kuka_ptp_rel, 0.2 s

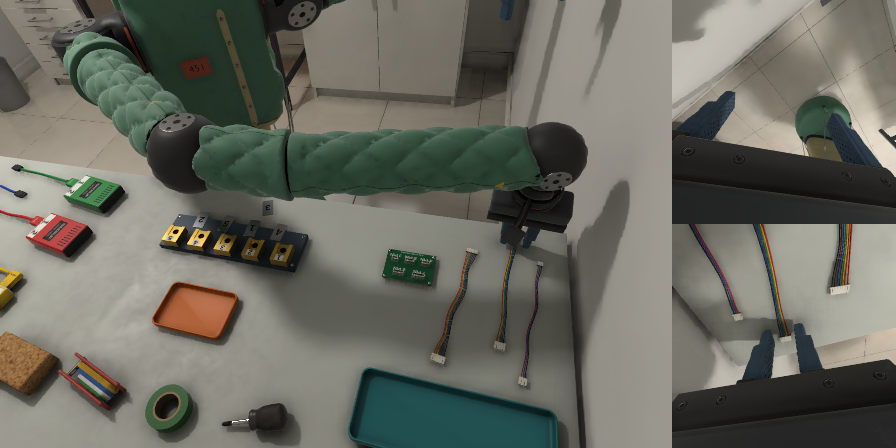R joints 95 -9 -93 53 103 -87 -73, 855 328 22, -9 9 -99, -72 -70 0, 25. L joints 157 75 -133 112 112 -105 34, 584 530 267, 0 0 -100, 0 -100 0, 110. Torso joints 445. Camera 1154 -82 623, -62 20 -76, 42 90 -11

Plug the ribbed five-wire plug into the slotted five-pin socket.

R: PTP_REL {A1 -0.57, A2 -0.07, A3 -0.07, A4 0.22, A5 -0.48, A6 0.38, A7 0.25}
